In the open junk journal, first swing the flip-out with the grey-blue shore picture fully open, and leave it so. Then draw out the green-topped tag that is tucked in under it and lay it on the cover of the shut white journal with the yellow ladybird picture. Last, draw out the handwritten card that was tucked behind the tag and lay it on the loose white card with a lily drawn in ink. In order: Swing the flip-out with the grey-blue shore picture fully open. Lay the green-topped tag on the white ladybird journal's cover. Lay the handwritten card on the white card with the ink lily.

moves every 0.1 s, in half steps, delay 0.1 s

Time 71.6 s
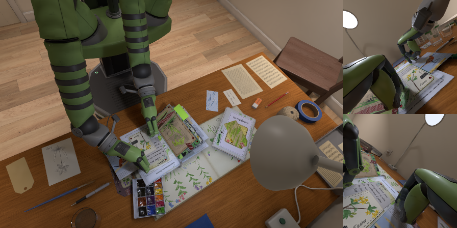C561 R494675287542586472577450461000t522548591i515542644m507534581e438563365 L499677322518586452474551582000t522452592i515459643m507466581e476563421

hold
Ri500499499 Li500499501
R500498503
hold
Ri500499500
hold
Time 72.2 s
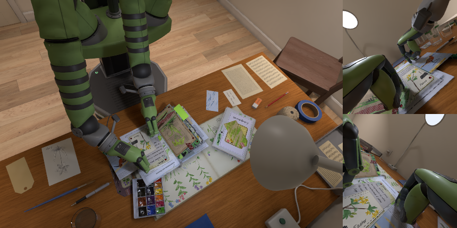C561 R494675287542586472577450460000t522548591i515541643m507534581e438563365 L499677322518586452474551582000t522452592i515458644m507466581e476563422

L501500501
hold
L504500499
L504500496
L506500495
Li499499500
Ri499500500 L504500496
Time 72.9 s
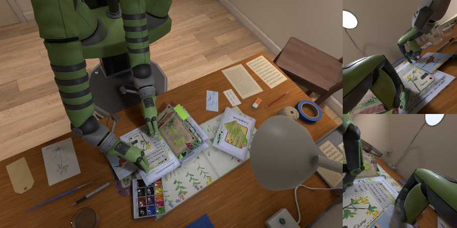C561 R494675288542586472577450460000t522548591i515541644m507534581e438563365 L499677321518586452474551582000t522452592i516459644m507466581e477563421

L506500497
L506500495i499498501
L506500495
L506500495
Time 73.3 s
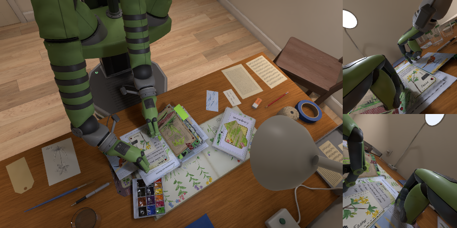C561 R494675288542586472577450460000t522548591i515541644m507534581e438563365 L500677320518586452474551582000t522452592i515460643m507466581e477563421

L507500493
L509500492i499497502
L509500492
Ri500501500 L509500492i499497502
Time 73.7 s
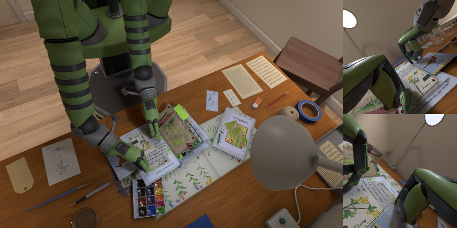C561 R494675288542586472577450460000t522548591i515541644m507534581e438563365 L501677319518586452474551582000t522452592i515460643m507466581e478564420

L507500493i499497501
hold
L504502499
Li499497501
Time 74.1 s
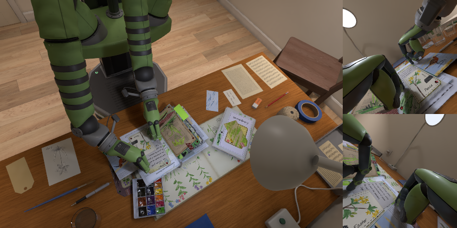C561 R494675287542586472577450460000t522548591i515541644m507534581e438563365 L502676318518586452474551582000t522452592i515459644m507466581e479564420

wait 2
L504500499
L504500496
L506500492i499497501
L506500492
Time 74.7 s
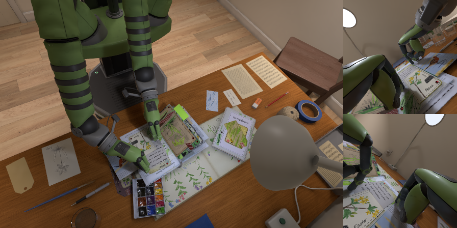C561 R494675287542586472577450460000t522548591i515542644m507534581e438563365 L502676317518586452474551582000t522452592i515459644m507466581e479564420

L506500492
L507500493
Ri499500501 L507500490
L507500490
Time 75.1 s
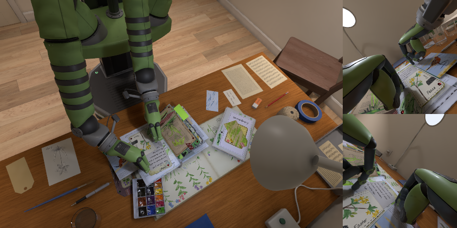C561 R494675287542586472577450460000t522548591i515542644m507534581e438563365 L503676316518586452474551582000t522452592i515459644m507466581e479565419

L507500490
L507500490
L509500492
L510500490
